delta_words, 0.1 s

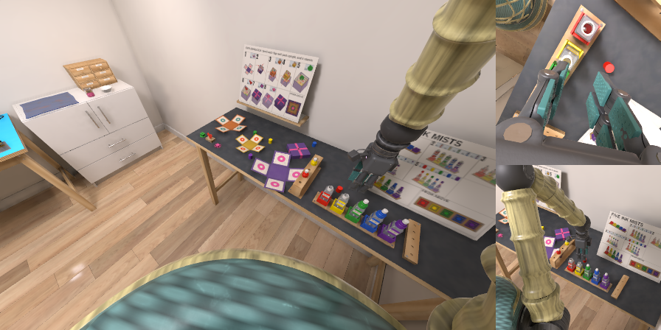R 386 464 355, 0 100 0, 37 0 93, 36. Camera 623, 0 73 69, 100 0 0

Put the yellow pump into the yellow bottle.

R left 24 down 3 away 49 ccw 19 open 10
